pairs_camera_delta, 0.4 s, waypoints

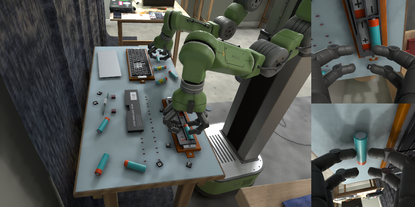R 9 -253 1104, -27 42 87, -96 -10 -25, 17, tips 18 -17 131, 18 15 131, -18 15 131, -18 -16 131. L 84 80 632, -6 80 59, 100 9 -1, 26, tips 18 21 131, 18 -20 130, -18 -20 131, -18 20 131. Base. Camera 522, 7 -77 -63

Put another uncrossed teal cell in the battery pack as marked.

R: position x=+0 y=+3 z=+2 rotation rx=+0.0 ry=-0.1 rz=-0.1 grip=+1 thumb thumb_x=+0 thumb_y=-2 thumb_z=+0 index index_x=+0 index_y=-1 index_z=+0 middle middle_x=+0 middle_y=-8 middle_z=+0 ring ring_x=+0 ring_y=+8 ring_z=+0 | L: position x=-24 y=+7 z=-18 rotation rx=-5.2 ry=+12.0 rz=+11.5 grip=+1 thumb thumb_x=+0 thumb_y=+1 thumb_z=+0 index index_x=+0 index_y=-1 index_z=+0 middle middle_x=+0 middle_y=-1 middle_z=+0 ring ring_x=+0 ring_y=+1 ring_z=+0 | base forward=+0 left=+0 turn_left=+0.0
